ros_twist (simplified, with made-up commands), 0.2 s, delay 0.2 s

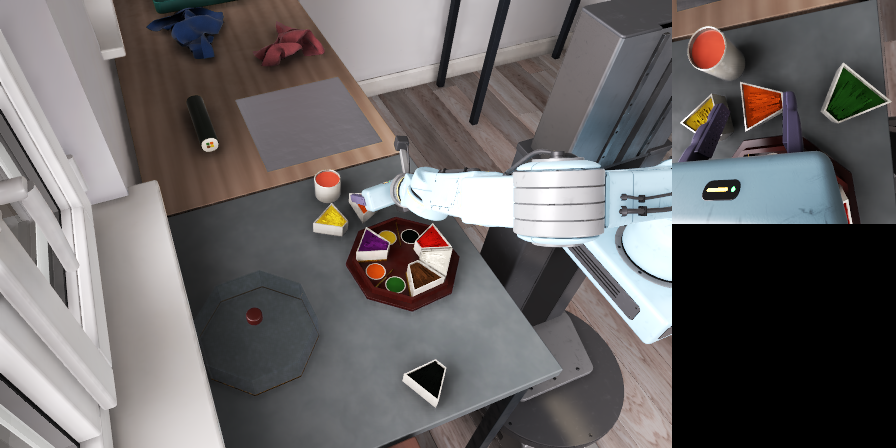R -301 -395 67, -77 -5 -63, -7 100 0, 67. Base. Camera 384 -785 865, -60 24 -76, 37 93 1

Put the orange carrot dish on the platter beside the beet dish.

twist: {linear: {x: -0.021, y: -0.005, z: -0.049}, angular: {x: 0.00, y: 0.00, z: -0.04}}
gripper: {position: 0.067}
cmd_vel: {linear: {x: 0.000, y: 0.000}, angular: {z: 0.00}}
